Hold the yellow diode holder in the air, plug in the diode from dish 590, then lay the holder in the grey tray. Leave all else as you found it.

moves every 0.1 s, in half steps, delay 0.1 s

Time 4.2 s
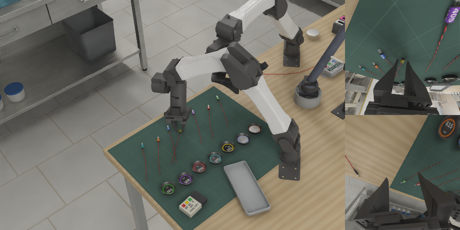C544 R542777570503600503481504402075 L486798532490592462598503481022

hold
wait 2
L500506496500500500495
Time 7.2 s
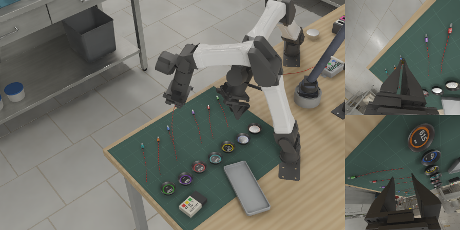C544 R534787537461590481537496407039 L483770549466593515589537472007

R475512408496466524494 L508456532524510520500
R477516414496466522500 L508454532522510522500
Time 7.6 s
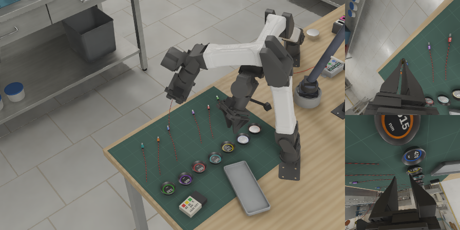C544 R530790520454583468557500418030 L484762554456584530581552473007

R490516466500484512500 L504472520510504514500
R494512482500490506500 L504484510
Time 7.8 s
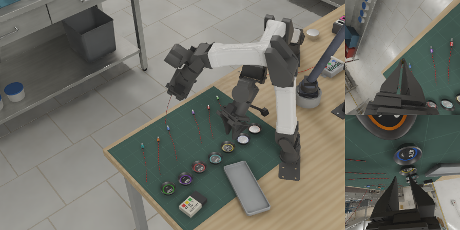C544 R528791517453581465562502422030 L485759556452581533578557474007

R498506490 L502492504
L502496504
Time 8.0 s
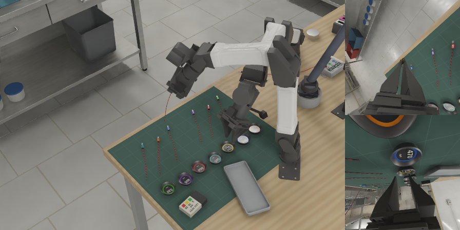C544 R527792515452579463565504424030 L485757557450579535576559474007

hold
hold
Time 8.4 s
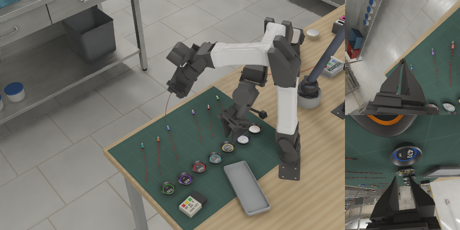C544 R528791515452579463565504424030 L485757557450579535576559474007

hold
hold
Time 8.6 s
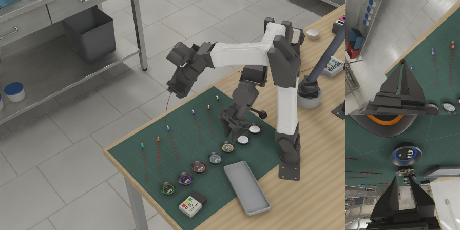C544 R528791515452579463565504424030 L485757557450579535576559474007

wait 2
R502508488498500500492
R502510482496500500485
R500514480494500500500
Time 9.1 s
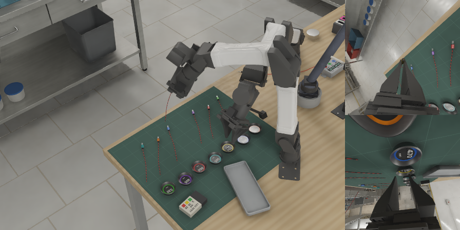C544 R528792514452579462565503424016 L485757557450579535576559474007

R498516482
R492520488
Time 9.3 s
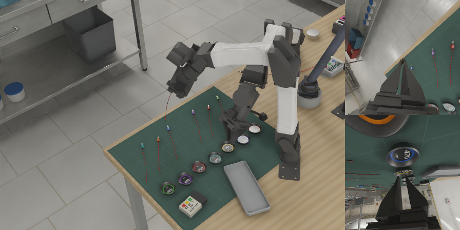C544 R528793513452579461565502424015 L485757557450579535576559474007

R488522496498502500500
R494520498
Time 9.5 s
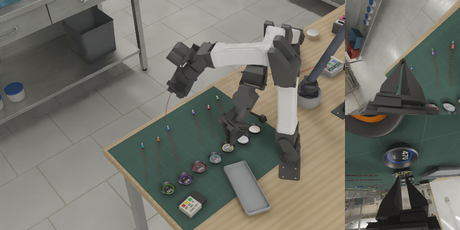C544 R526794512451578461564502423015 L485757557450579535576559474007

R496518498
hold
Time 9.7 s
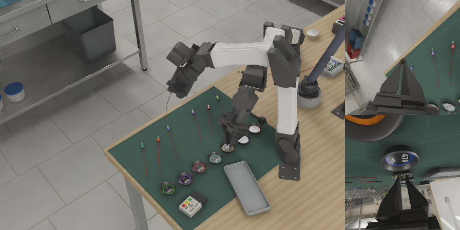C544 R526795512451578461564501423015 L485757557450579535576559474007

hold
hold
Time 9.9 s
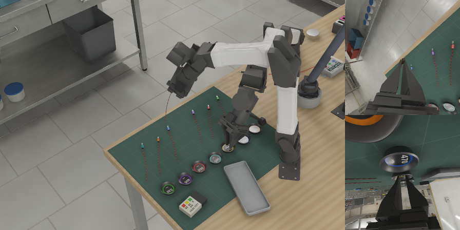C544 R526795512451578460564501423015 L485757557450579535576559474007

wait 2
R494512504502502500500
R492514506
R492512506502502500500
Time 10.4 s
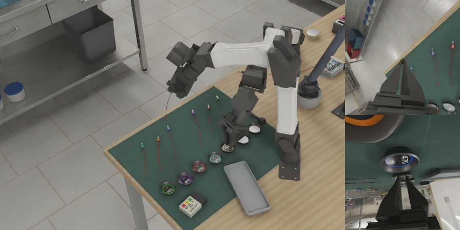C544 R526796512451578461564502423015 L485757557450579535576559474007

hold
R496510504
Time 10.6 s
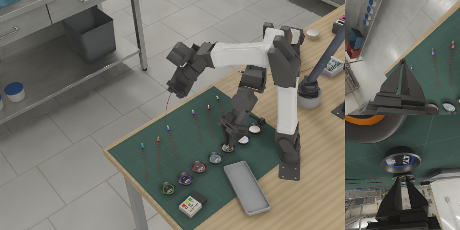C544 R525796512451578461564502423015 L485757557450579535576559474007

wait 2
R496510504502502500495
hold
R494510506502502500497
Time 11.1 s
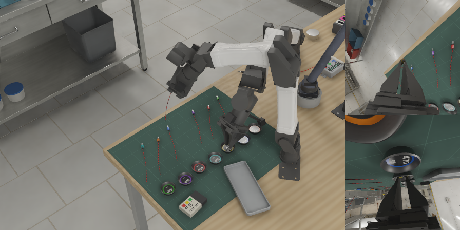C544 R526796512451578461564502423010 L485757557450579535576559474007

hold
R494512506504502500497
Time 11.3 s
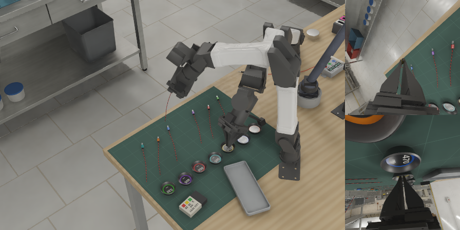C544 R526796512450578461564502423005 L485757557450579535576559474007

hold
R494510506502502500500
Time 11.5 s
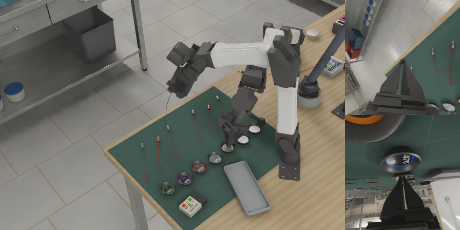C544 R525796512450578461564502423004 L485757557450579535576559474007

hold
hold
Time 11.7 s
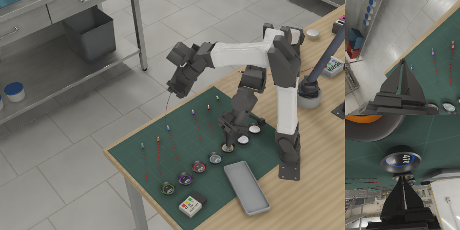C544 R525796512450578461563502423004 L485757557450579535576559474007

R502500506500502498505 L498496500502500502500
R504488506494502498500 L496496498504498502500
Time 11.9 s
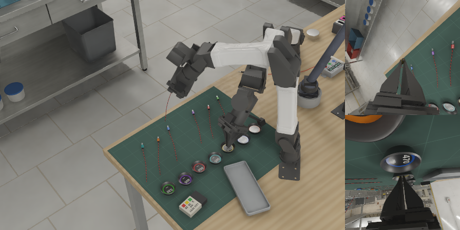C544 R525796512450577461563502423004 L485757557450579535576559474007

R504478510486502494500 L500492502508502504500
R502470512478504492500 L500488502514504506500
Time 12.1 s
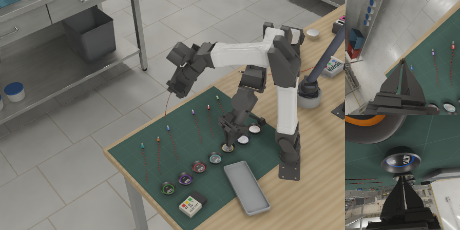C544 R526795512451578461563501422004 L484757557450579535576560475007

R500464514470506488500 L498484502518504508500
R500462516464506488500 L496480502522506510500
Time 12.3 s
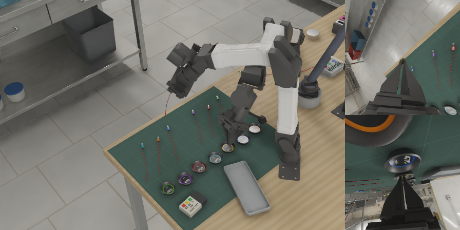C544 R526794514453576455562492422004 L484756557449576540574563477007

R498464524462506486500 L496478506522506512500
R496470530462506484500 L496476506524506514500
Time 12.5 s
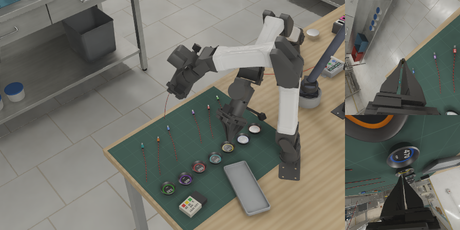C544 R526791516456573447560480422004 L484755558447571546572566480007

R496472538462506484500 L498476506524508514500
R495472544462506484500 L498476504524508514500
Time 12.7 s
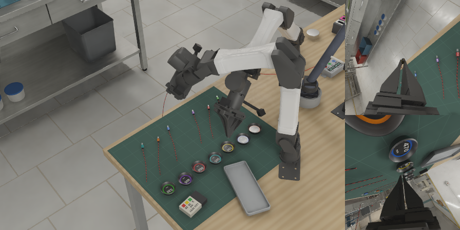C544 R525788518459568439557467424004 L484753558445565552568571483007

R493470548464506484500 L498474504522506516500
R489464552464506484500 L498474506520506518500
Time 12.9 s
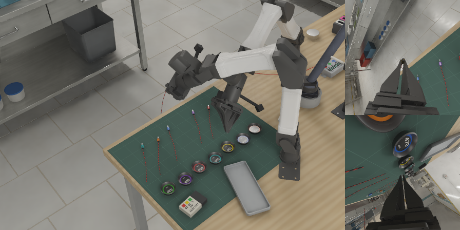C544 R525786523461563433553455428004 L483751559444559558565575487007

R487458556464506484500 L498474506520506518500
R483454560464506482500 L498476504520506518500
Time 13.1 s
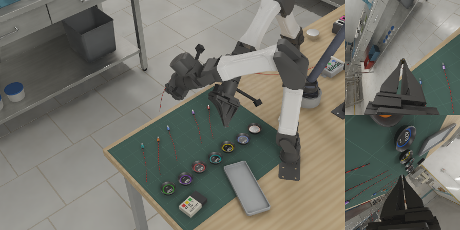C544 R524783528463557427549445432004 L483749560441552563560580490007

R479450564462506482500 L502476504520508520500
R475446570462506482500 L504474504520508522500
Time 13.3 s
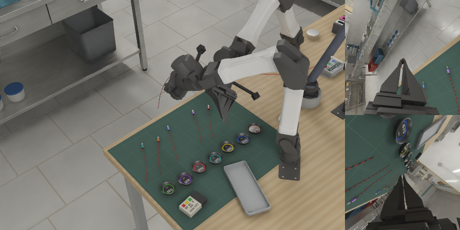C544 R522780532464552423545437437004 L483747560440546566556582493007

R471442574464504484500 L506474504520506522500
R469436578464504484500 L506474504520506522500
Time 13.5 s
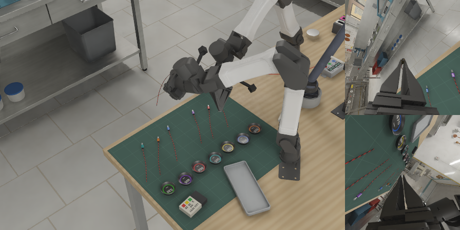C544 R519775540466543416538425446004 L483745561439535571549587498007

R467432578464504482500 L510478508518508524500
R465430578464504482500 L514478512516508526500
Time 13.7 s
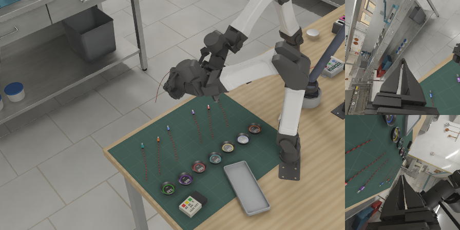C544 R516771545466537413534419452004 L483743561438529573544590502007

R461422578464504482500 L514482510516506526500
R461418578464504482500 L514484510516506526500
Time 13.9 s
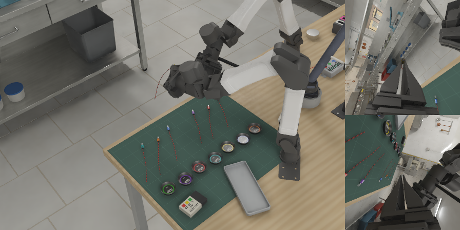C544 R513764552467529410528412462004 L485741562438519576536593505007

R459420573464504482500 L516488512516506526500
R455424569464504480500 L518488514514506528500
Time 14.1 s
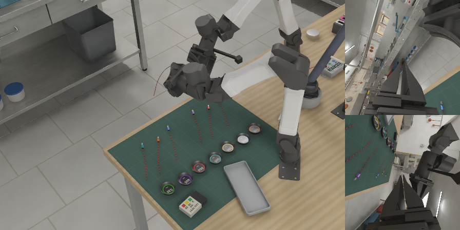C544 R508755561467518407520405474004 L486738563438508578525596511007

R453424561464502482500 L516488514514504532500
R453430551466502482500 L514486514514504532500
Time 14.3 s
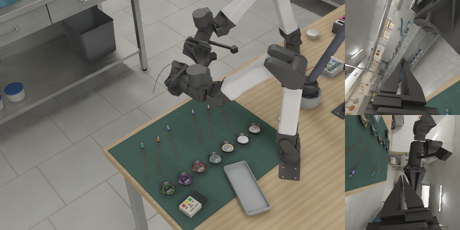C544 R505750566467512406514403483004 L487737564438500579518597514007

R458442537468502482500 L514488514512502532500
R462456526470502482500 L512490516510502530500
